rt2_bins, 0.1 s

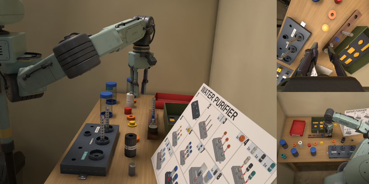R 643 4 177, -2 0 -100, 93 38 -1, 30. Base. Camera 437 -935 459, 20 94 -29, 98 -20 4

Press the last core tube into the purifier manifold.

0 141 140 126 128 128 128 190 128 128 128
